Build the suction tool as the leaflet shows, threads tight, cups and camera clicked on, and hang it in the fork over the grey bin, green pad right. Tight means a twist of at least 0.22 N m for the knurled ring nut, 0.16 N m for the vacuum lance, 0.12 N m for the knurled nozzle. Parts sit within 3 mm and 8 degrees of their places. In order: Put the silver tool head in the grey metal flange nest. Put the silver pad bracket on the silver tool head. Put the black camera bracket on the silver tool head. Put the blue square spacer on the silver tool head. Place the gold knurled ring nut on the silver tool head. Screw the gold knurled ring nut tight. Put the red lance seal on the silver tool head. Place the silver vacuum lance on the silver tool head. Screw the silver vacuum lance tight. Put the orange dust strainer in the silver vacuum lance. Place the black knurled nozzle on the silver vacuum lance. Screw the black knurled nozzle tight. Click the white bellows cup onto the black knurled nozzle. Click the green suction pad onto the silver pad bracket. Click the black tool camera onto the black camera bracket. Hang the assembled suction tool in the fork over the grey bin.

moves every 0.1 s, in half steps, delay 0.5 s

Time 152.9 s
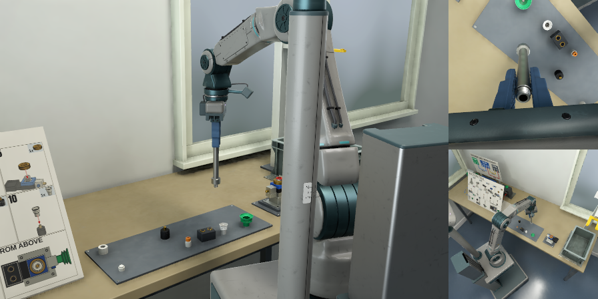C517 R502593568500600499505499400017e544507497

R587498556500420500500
R587500556500420500500
R585504556500420500500
R578508550502426500500
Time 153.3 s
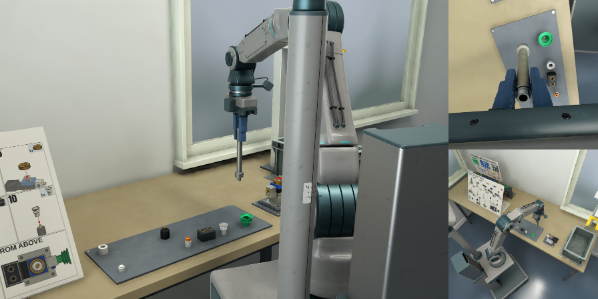C517 R519592579500600499558499418017e552508502

R567510545502438499500
R546512532502458499500
R526512521500478500500
R510508509500490500500
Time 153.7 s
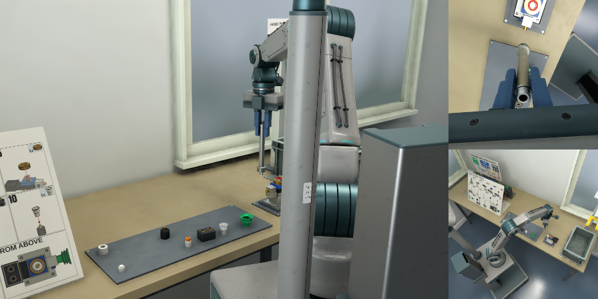C517 R536592590500600499592499461017e560513509

hold
hold
hold
hold
